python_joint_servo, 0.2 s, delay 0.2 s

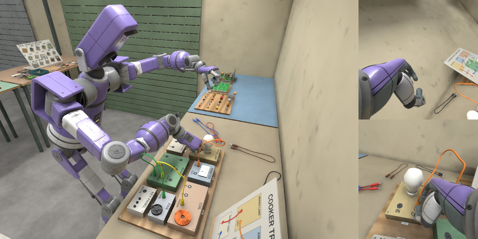R joints 91 18 -82 99 26 -74 101, 547 84 48, 8 38 -92, 98 -18 1, 1, tips 18 35 105, 19 57 108, 6 45 63, -10 43 56. L joints 120 75 -80 109 97 -22 -3, 589 215 336, 54 -38 -75, -61 44 -66, 13, tips 18 -27 106, 17 -67 108, 7 -43 74, -10 -40 66. Torso joints 401. Base. Camera 745 -697 694, -30 81 -50, 94 35 1
right.servo_j([1.596, 0.311, -1.423, 1.731, 0.451, -1.295, 1.761])
right.gripper.move(0.001)
right.move_thumb(0.018, 0.035, 0.105)
right.move_index(0.019, 0.057, 0.108)
right.move_middle(0.006, 0.045, 0.063)
right.move_ring(-0.010, 0.043, 0.056)
left.servo_j([2.097, 1.301, -1.402, 1.897, 1.694, -0.389, -0.060])
left.gripper.move(0.013)
left.move_thumb(0.018, -0.027, 0.106)
left.move_index(0.017, -0.067, 0.108)
left.move_middle(0.007, -0.043, 0.074)
left.move_ring(-0.010, -0.040, 0.066)
torso.move(0.401)
base.move(0.000, 0.000, 0.000)

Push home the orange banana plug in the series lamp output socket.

right.servo_j([1.607, 0.305, -1.411, 1.734, 0.479, -1.318, 1.744])
right.gripper.move(0.000)
right.move_thumb(0.020, 0.054, 0.094)
right.move_index(0.023, 0.036, 0.095)
right.move_middle(0.007, 0.045, 0.063)
right.move_ring(-0.010, 0.042, 0.056)
left.servo_j([2.099, 1.303, -1.400, 1.900, 1.695, -0.391, -0.059])
left.move_thumb(0.017, -0.027, 0.106)
left.move_middle(0.007, -0.043, 0.073)
